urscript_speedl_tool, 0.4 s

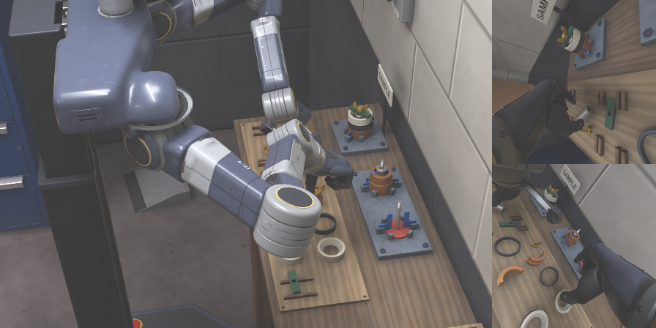R 119 1178 1295, 0 100 0, 79 0 61, 47, tips 15 4 125, 15 89 126, 6 43 74, -10 40 66, -22 39 60. L 46 1245 1575, -31 91 28, -65 0 -76, 21, tips 15 -22 124, 16 -72 125, 6 -43 74, -10 -40 66, -21 -39 60. Base. Camera 1299, -3 64 76, 100 5 0

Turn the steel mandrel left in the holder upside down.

speedl(in_tool([0.000, 0.000, 0.000, 0.00, 0.00, 0.00]), a=5) # right
rq_move(130) # right
set_thumb([0.000, 0.000, 0.000]) # right
set_index([0.000, 0.000, 0.000]) # right
set_middle([0.000, 0.000, 0.000]) # right
set_ring([0.000, 0.000, 0.000]) # right
set_little([0.000, 0.000, 0.000]) # right
speedl(in_tool([0.013, -0.001, 0.031, -0.02, 0.00, 0.01]), a=5) # left
rq_move(198) # left
set_thumb([0.000, 0.000, 0.000]) # left
set_index([0.000, 0.000, 0.000]) # left
set_middle([0.000, 0.000, 0.000]) # left
set_ring([0.000, 0.000, 0.000]) # left
set_little([0.000, 0.000, 0.000]) # left
set_base([0.000, 0.000, 0.000])
